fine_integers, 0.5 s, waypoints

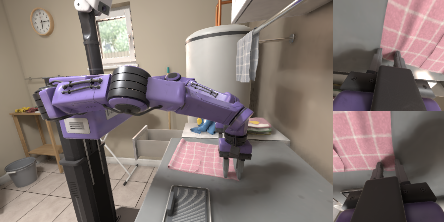R 614 -139 864, -3 0 -100, 100 -2 -3, 33. L 621 69 865, -3 0 -100, -100 2 3, 33. Base. Camera 508 -629 1222, -22 94 -25, 98 21 -6
61416,-13947,86410,-22326,-21810,375,3261,62148,6858,86454,21871,-22266,-375,3278,0,0,0

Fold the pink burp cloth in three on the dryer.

61116,-14000,87181,-22412,-21898,167,3270,61726,6923,87171,21985,-22390,-164,3300,1,-1,3
